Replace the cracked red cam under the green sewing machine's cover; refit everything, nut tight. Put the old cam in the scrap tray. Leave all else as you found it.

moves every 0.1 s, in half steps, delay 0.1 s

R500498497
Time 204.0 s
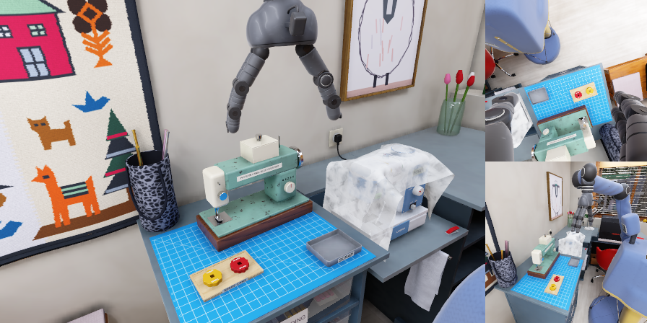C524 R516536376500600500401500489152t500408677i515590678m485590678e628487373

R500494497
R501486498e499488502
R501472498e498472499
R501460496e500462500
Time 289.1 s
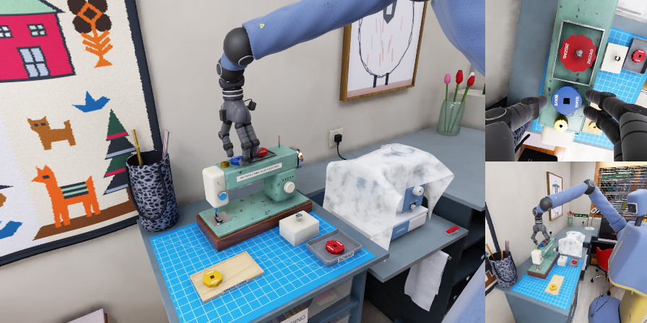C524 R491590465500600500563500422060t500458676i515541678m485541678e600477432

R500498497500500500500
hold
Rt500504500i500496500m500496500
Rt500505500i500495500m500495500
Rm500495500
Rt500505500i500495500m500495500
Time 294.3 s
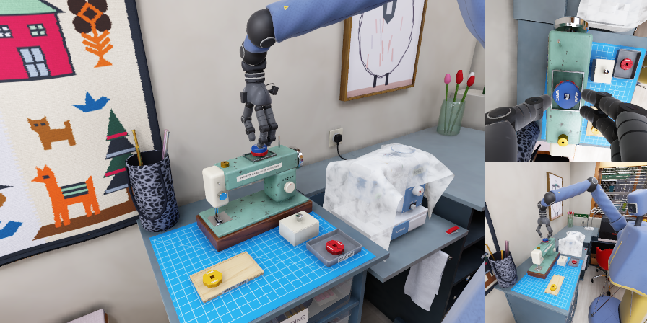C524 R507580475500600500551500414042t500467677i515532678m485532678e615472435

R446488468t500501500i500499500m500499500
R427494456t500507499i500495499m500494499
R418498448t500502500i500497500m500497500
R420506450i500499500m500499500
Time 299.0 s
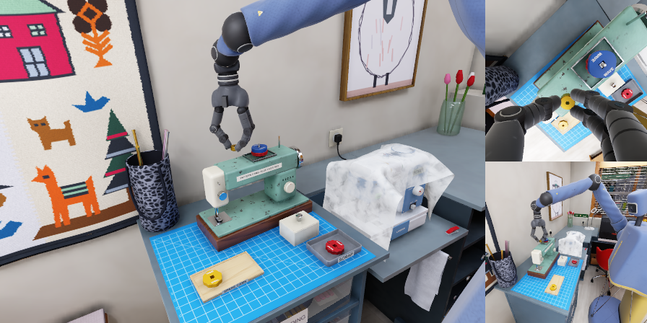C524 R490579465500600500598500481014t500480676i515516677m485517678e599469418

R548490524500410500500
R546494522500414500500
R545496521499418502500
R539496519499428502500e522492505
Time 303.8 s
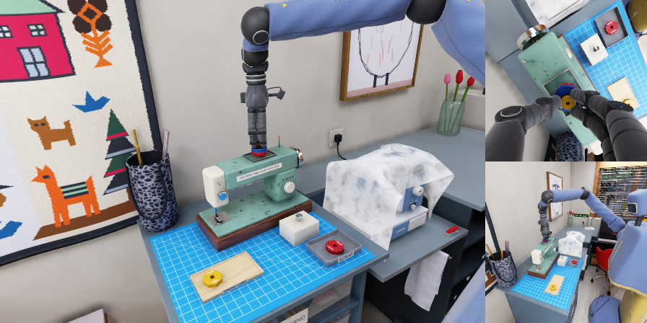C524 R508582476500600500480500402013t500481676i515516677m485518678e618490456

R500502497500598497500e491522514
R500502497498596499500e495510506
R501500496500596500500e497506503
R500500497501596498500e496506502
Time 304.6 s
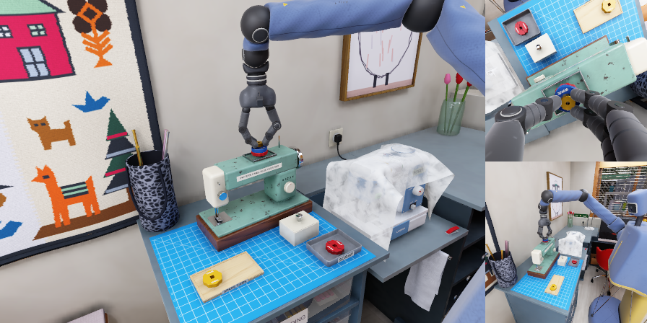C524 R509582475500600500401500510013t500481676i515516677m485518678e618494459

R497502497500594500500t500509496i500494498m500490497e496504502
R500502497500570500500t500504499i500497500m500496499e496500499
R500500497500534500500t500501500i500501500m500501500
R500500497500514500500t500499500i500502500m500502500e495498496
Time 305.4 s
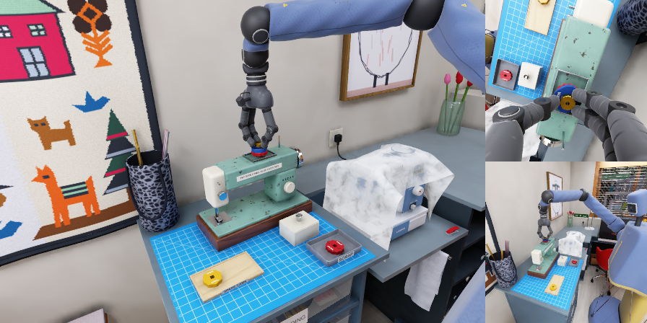C524 R508582475500600500431500572020t500477676i515519678m485521678e618493458

R500498497501484498500e493490489
R500498497500444500500i500501500m500502500e495476478
R500498497500414500500
R501498498500404500500e497476479
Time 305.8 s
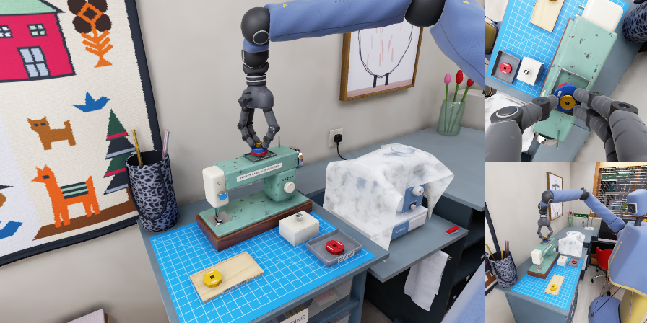C524 R509582475500600500418500557024t500476677i515522678m485523677e618490455

R500498500500402500500
R499498502502402501500i500501500e496476473
R498498499502402501500
R500498497500400500500
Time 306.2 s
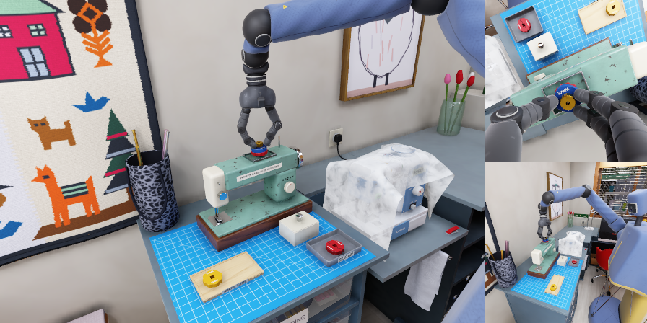C524 R509582476500600500401500486025t500475677i515522678m485523677e618483449

R498496499500398500500e490472468
R496498499500398500500
R497496497502398501500e491474464
R497498497502396501500i500501501
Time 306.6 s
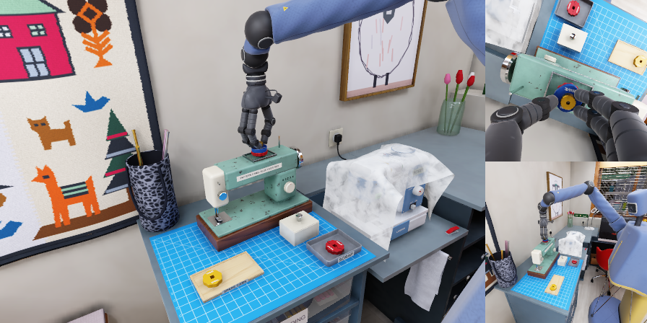C524 R508582476500600500440500420025t500475677i515523678m485524678e616477442

R497496497500394500500t500499500
R497498497500392500500i500501500e486474460
R497498497499392502500
R498496496500392503500
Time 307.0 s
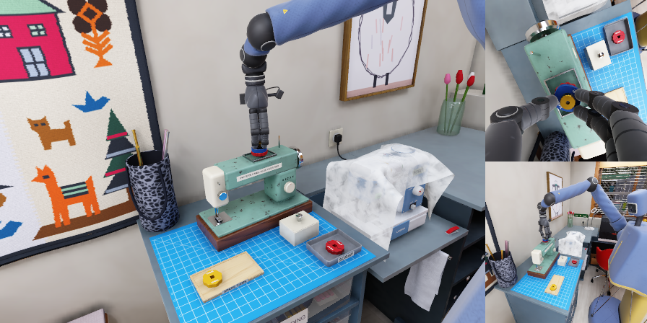C524 R508582476501600500518500402026t500475677i515523678m485524678e614470433

R498498496502392501500e484480456
R498496496502392501500
R498498493500392500500
R498498496499398502500
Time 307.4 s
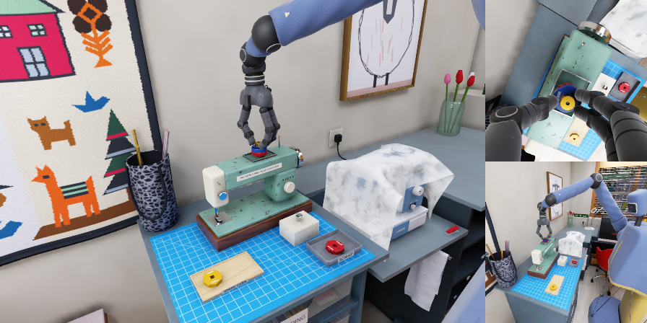C524 R508582476500600500585500448027t500475677i515524678m485524678e611465422

R498496496500402503500
R499496494502404501500e488494477
R499498494500406500500e491500492
R501500496500408500500e495504503
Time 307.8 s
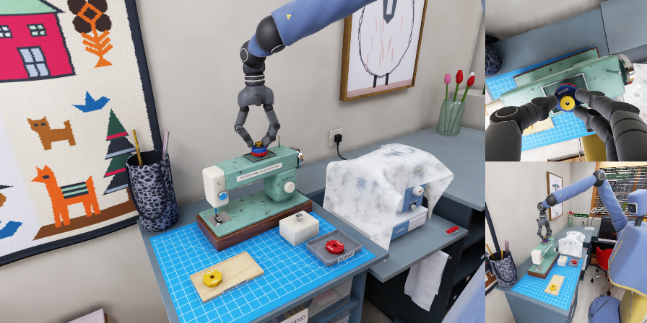C524 R507582475500600500598500522027t500475677i515524678m485524678e609462414

R500498497500408500500e499504507
R501498496500406500500t500501500e499504504
R501498496500428500500t500505500i500496500m500496500e499504507
R499498494500464500500
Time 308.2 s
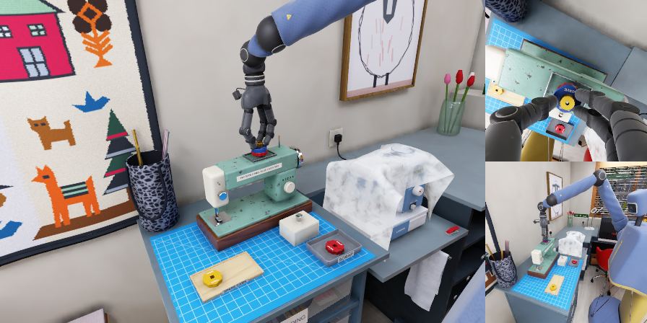C524 R508582475500600500558500581027t500475677i515524678m485524678e609462414

R498498496500488500500t500505500i500496500
Rt500505500i500496500m500496500
Rt500500499i500496500m500496500
Rt500501499i500501500m500501500
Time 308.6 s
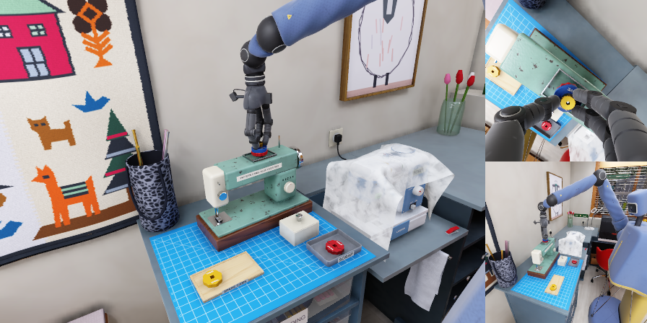C524 R508582475500600500544500590018t500479677i515520678m485520678e609462414

Rt500505498i500497499m500498499
R500498497500514500500t500510497i500495498m500495498
R498498499500556500500t500513495i500492497m500492497
R497498500500592500500t500511496
R497496500500606500500t500511496i500492497
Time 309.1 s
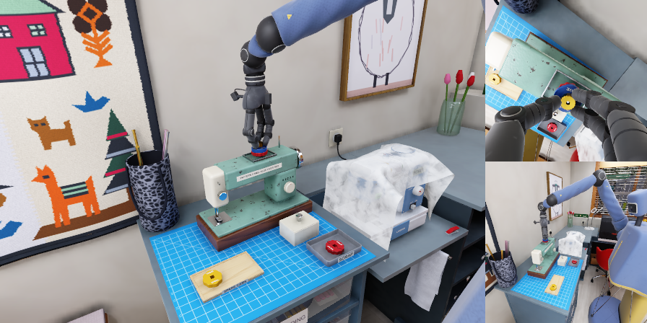C524 R508582475500600500560500580015t500481676i515518678m485519677e610463417

R499496502500608500500
R500498500501608498500
R500498500501608498500
R500498500500608500500
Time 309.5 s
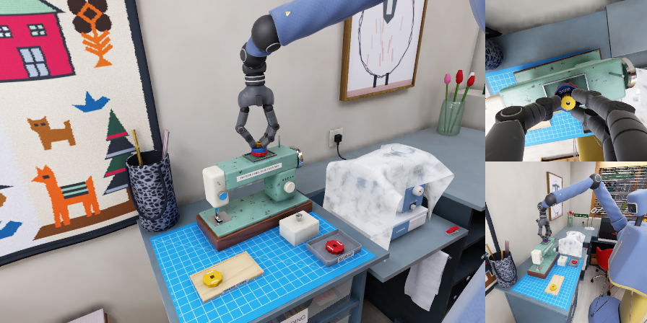C524 R507582475500600500600500510014t500481676i515518677m485518677e614467428

R501498498498608499500
R501498498500608497500
R500498497500608497500
R501498496501606498500e498534537
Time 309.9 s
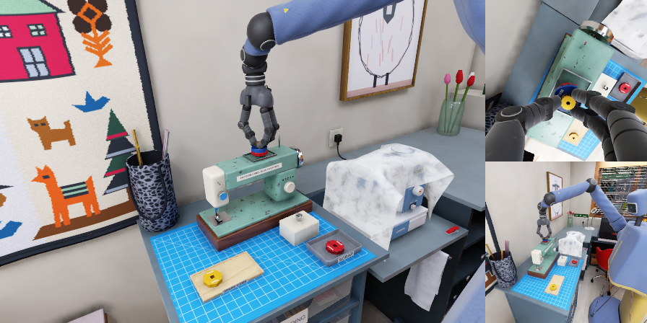C524 R508582476499600500574500432014t500481676i515518677m485518677e616474438

R503498497500602500500
R501498496498602499500
R501498496498602499500e492534532
R499500494500600497500
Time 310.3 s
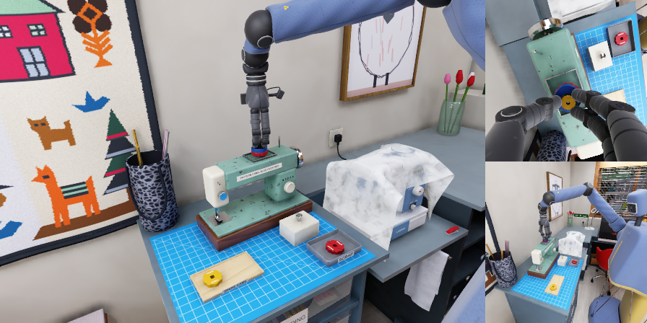C524 R508582476499600500502500400014t500481676i515518677m485518677e618481447

R501500493498600499500
R499500494498598499500e496532527
R499500494498598499500
R499500492500596500500
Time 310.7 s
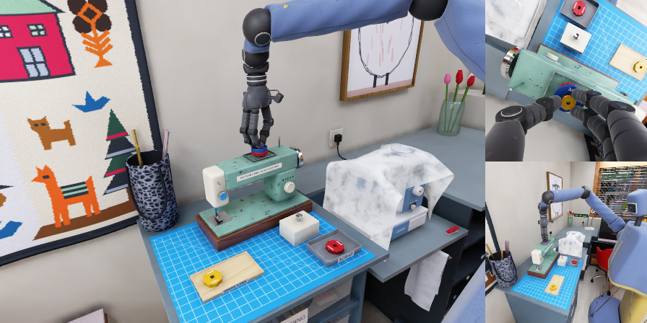C524 R509582476500600500432500427014t500482676i515518677m485518677e618487454

R498500493500596500500e495528522
R498500493498594499500
R498500493498594499500e492524516
R497500495500594500500e495514509
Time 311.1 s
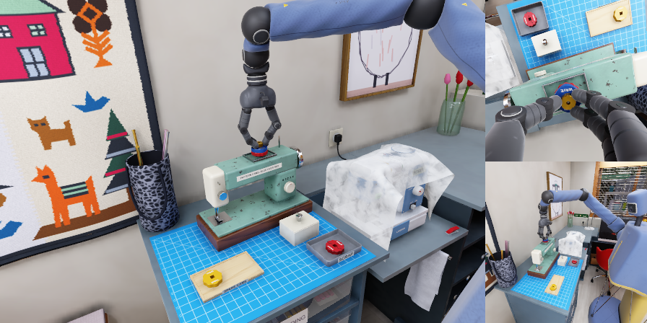C524 R509582476500600500400500492014t500482676i515518677m485518677e618493458

R497500495500594500500e496508505
R497500495500594500500t500509497m500495499e496506502
R495500496500568500500t500504499i500497499m500498500e496502499
R495500496502534501500t500499500i500501500m500501500e498496496
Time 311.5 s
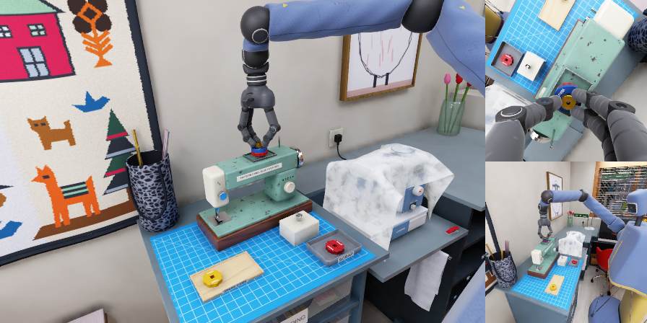C524 R509582475500600500420500560014t500482676i515518677m485518677e618494459

R497500497502512501500t500498500i500502500m500502500
Rt500497500i500503500m500503500
Rt500497500i500503500m500503500
Ri500503500
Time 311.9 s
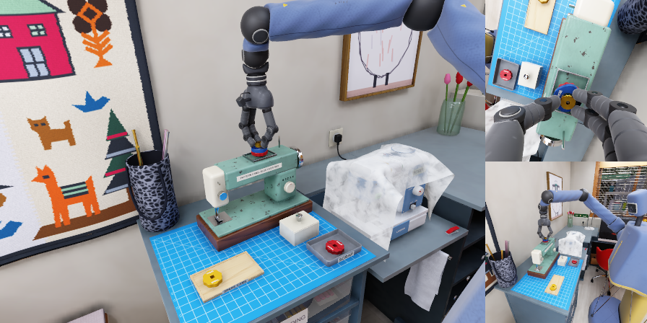C524 R509582475500600500431500572018t500479676i515520677m485520677e618493458

Rt500498500i500503500
hold
R498500496500476500500i500501500m500499500e497486487
R500498497500436500500e497472475
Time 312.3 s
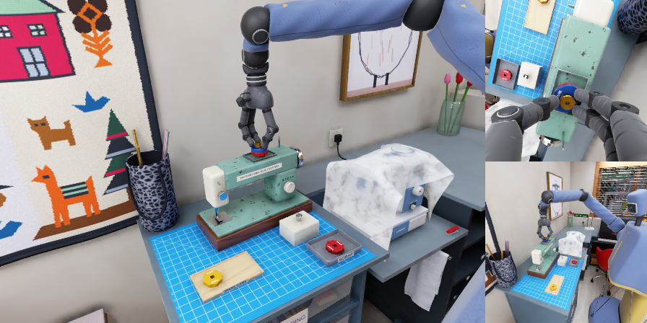C524 R509582475500600500431500572023t500477676i515522677m485521677e618493458

R500498497500410500500
R500498497500402500500m500501500e498476477
R500498500500402500500
R500498500500402500500e495476475
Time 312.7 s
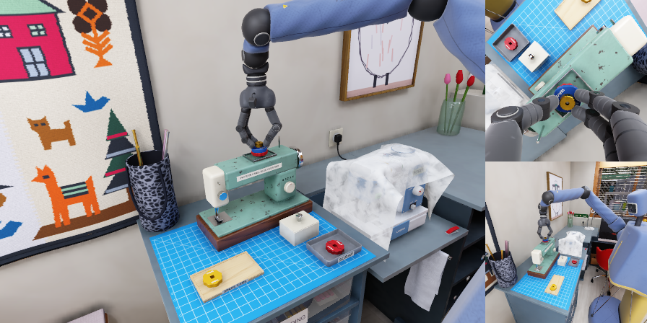C524 R509582475500600500402500519022t500477676i515523677m485520677e618486452

R498498499500402500500
R498498499502400501500e494474469
R498498499502398501500i500500501
R498498499500398500500
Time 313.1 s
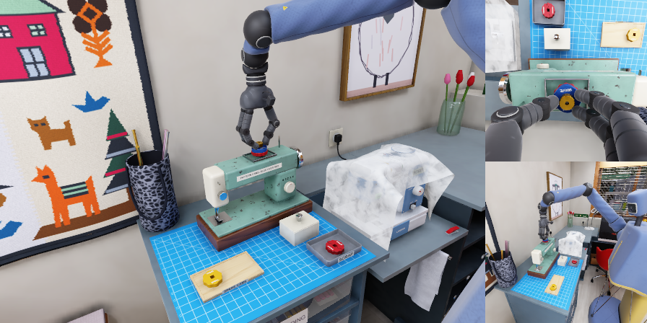C524 R509582476500600500416500446023t500477676i515523677m485521677e617480446

R496496499500398500500e488474464
R497498497500396500500
R498498496502394501500e489474460
R497498497502392501500t500499500m500501501
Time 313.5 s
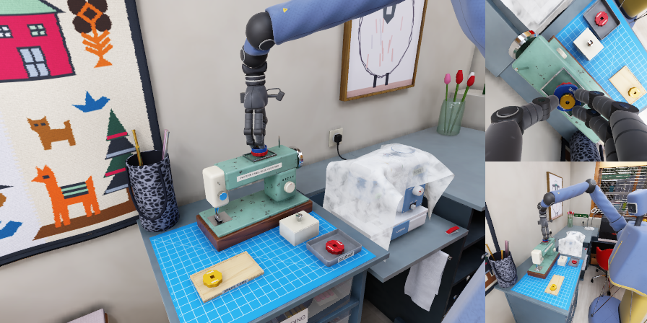C524 R508582476501600500480500402023t500477676i515523678m485521677e615473437

R497498497502392501500
R497498497500394503500e486478460
R498498496499392502500
R499498494500392500500
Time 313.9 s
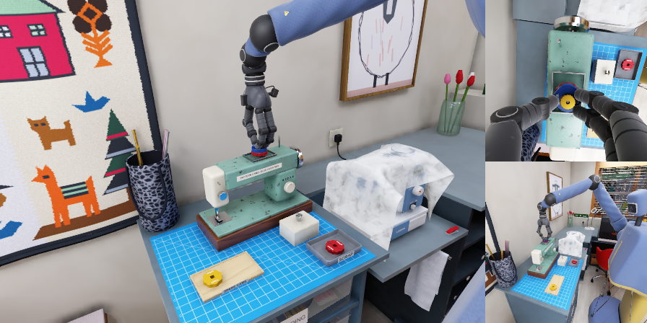C524 R508582476500600500560500420024t500476676i515523678m485522678e613467427

R497496495502394501500
R497496495500398503500
R499498494500402503500
R501498496502406501500t500499500i500501500m500501500e488496483
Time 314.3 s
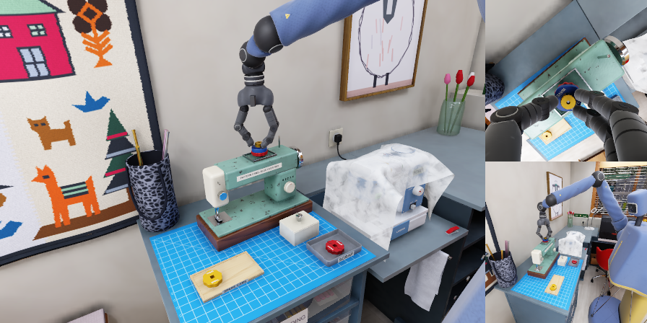C524 R507582475500600500599500489024t500476676i515523678m485522678e610463417

R501496496500406500500e493502496
R500498497500406500500e496504505
R498498496500408500500m500501500e498504506
R499498494500410500500t500502500i500498500m500498500e498504506
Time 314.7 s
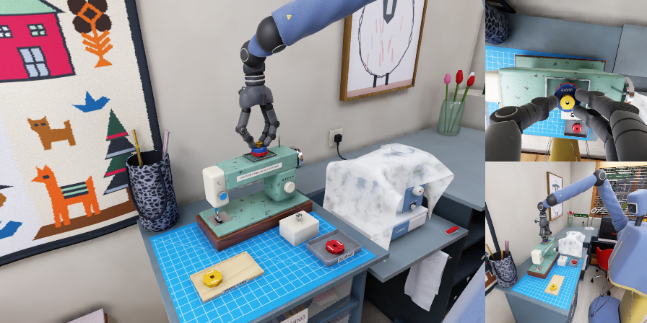C524 R508582475500600500581500558026t500475676i515524678m485523678e609462414

R501498496500434500500t500504500i500495500m500496500e499504507
R501498496500470500500
R500498497500490500500t500504500i500495500m500496500
Rt500504500i500495500m500496500
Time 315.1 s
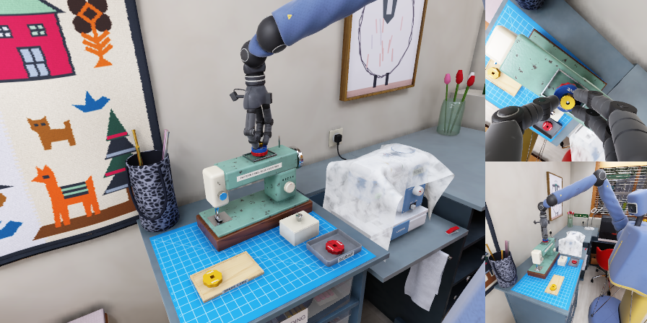C524 R508582475500600500545500589020t500478676i515520678m485520678e609462414

Rt500499500i500495500m500496500
Rt500501499i500499499m500499499
Rt500506498i500496498m500496498
Rt500511496i500494497m500494497
Rt500512496i500492497m500492497
R497496495
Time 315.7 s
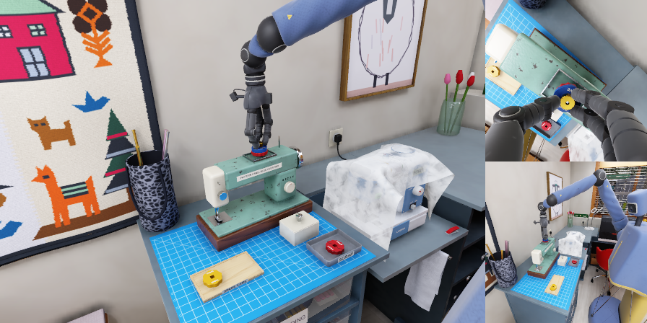C524 R508582475500600500544500590015t500480676i515517678m485518677e609462414

hold
Rm500491497
hold
hold
R498498496500546500500
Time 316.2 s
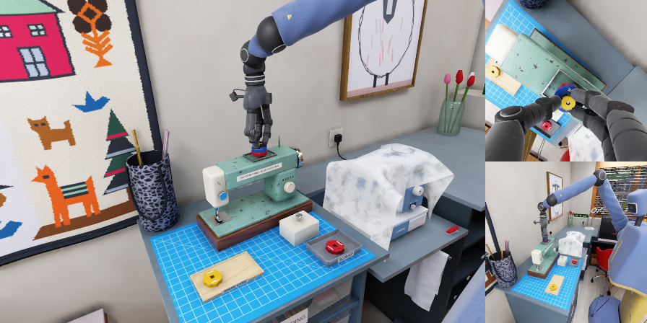C524 R508582475500600500544500590014t500481676i515517678m485518677e609462414

R497498497500594500500
R497498497500608500500
R497498497500610500500
R497498497500610500500
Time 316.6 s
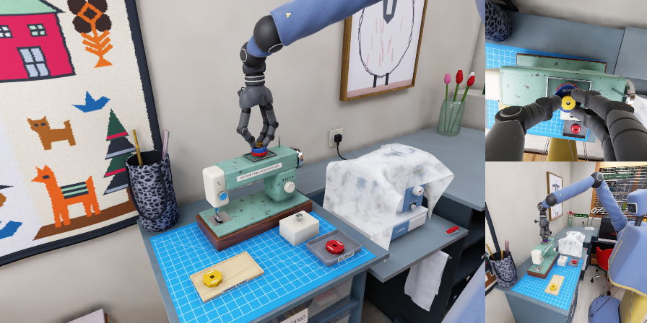C524 R507582475500600500590500545014t500482676i515517678m485519678e612464421

R500498497500610500500
R500498497500610497500
R498498496498610499500
R498498496500608500500
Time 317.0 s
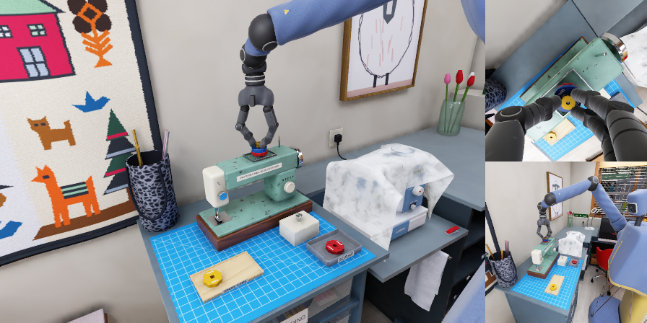C524 R507582476500600500593500462014t500481676i515517678m485518678e615470432

R501498496500608500500
R499498494500608497500
R499500494500604497500e494534536
R499500494498604499500
